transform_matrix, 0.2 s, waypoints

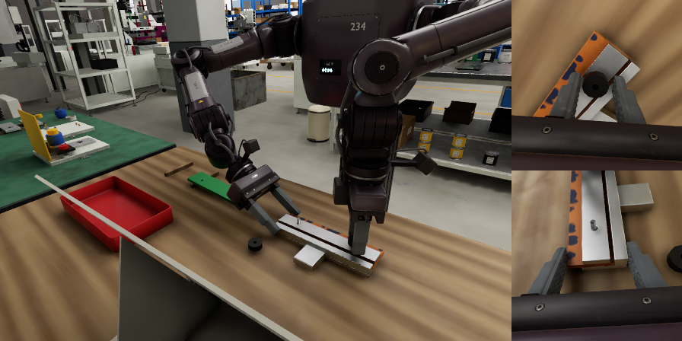R 469 52 870, 0 84 -55, 100 0 0, 63. L 469 209 894, 0 -1 -100, 85 53 0, 35. Base. Camera 894 366 1240, -67 -60 -43, -65 76 -5
right matrix: 0.004 1.000 0.001 0.469 0.549 -0.003 0.836 0.052 0.836 -0.002 -0.549 0.870; gripper: 0.063
left matrix: -0.533 0.846 -0.001 0.469 0.846 0.533 -0.007 0.209 -0.006 -0.005 -1.000 0.894; gripper: 0.035
base: 0.000 0.000 0.000

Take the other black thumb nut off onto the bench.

right matrix: 0.003 1.000 0.004 0.469 0.549 -0.005 0.836 0.053 0.836 0.000 -0.549 0.870; gripper: 0.048
left matrix: -0.098 0.995 -0.002 0.469 0.995 0.098 -0.002 0.208 -0.002 -0.003 -1.000 0.894
